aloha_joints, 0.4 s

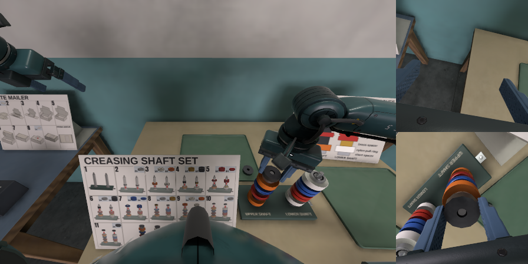R joints 96 61 -89 134 -83 92 -76, 320 -208 1026, 0 0 -100, 51 86 0, 44. L joints 128 77 -103 105 -93 77 27, 502 409 1196, 61 0 -79, 0 -100 0, 110. Torso joints 424. Base. Head 0 41. Camera 113 0 1360, 75 0 -66, 0 -100 0
[2.229, 1.351, -1.795, 1.827, -1.631, 1.350, 0.479, 1.00, 1.683, 1.065, -1.552, 2.346, -1.447, 1.613, -1.323, 0.40, 0.424, 0.000, 0.000, 0.000, -0.001, 0.722]

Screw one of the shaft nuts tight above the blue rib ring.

[2.227, 1.352, -1.796, 1.830, -1.632, 1.348, 0.480, 1.00, 1.677, 1.066, -1.553, 2.346, -1.453, 1.610, -0.435, 0.31, 0.426, 0.000, 0.000, 0.000, -0.001, 0.721]
